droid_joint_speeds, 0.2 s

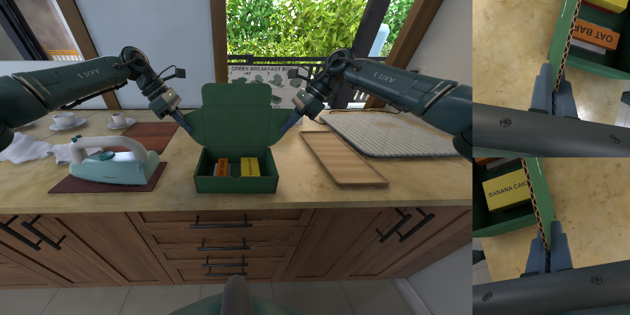R joints 104 34 -91 63 -56 83 -56, 583 -152 1043, 3 53 -85, 100 -7 -1, 2. L joints 107 34 -98 62 -51 82 -57, 584 154 1044, 3 -52 -85, -100 -7 1, 2. Torso joints 322. Base. Head 0 36. Camera 117 0 1266, 81 0 -59, 0 -100 0

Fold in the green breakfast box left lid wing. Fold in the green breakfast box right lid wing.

[0.26, 0.48, -0.26, 1.12, -0.41, -0.84, 1.64, 1.00, 0.36, 0.44, -0.32, 1.10, -0.39, -0.86, 1.61, 1.00, -0.005, 0.000, 0.000, 0.00, 0.00, 0.00]
